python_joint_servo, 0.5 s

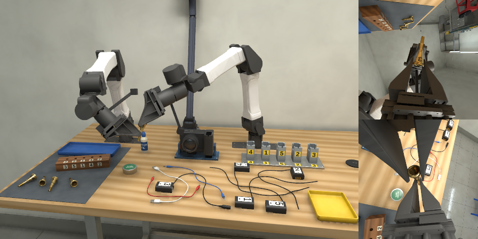R joints 7 19 86 69 48 65, 400 -115 171, 0 67 -74, 83 42 37, 8. L joints 51 8 106 -4 82 -26, 383 -108 199, 48 -81 -34, 86 35 37, 23. Camera 1336 210 541, -93 -18 -31, -18 98 -3
right.servo_j([0.119, 0.338, 1.494, 1.207, 0.843, 1.136])
right.gripper.move(0.008)
left.servo_j([0.894, 0.131, 1.859, -0.073, 1.436, -0.455])
left.gripper.move(0.023)

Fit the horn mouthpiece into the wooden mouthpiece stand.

right.servo_j([0.107, 0.340, 1.477, 1.246, 0.840, 1.111])
right.gripper.move(0.029)
left.gripper.move(0.013)
